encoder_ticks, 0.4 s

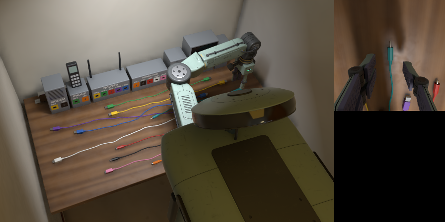R joints 0 97 87 83 -97 -92 5, 661 -394 864, 0 -3 -100, -100 -3 0, 44. Torso joints 618. Base. Camera -288 392 2123, 56 -25 -79, -34 -94 6
2044,3155,3041,2994,945,1005,2103,44,618,0,0,2048

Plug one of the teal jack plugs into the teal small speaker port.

2039,3136,3058,3009,962,1025,2096,19,620,0,0,2048
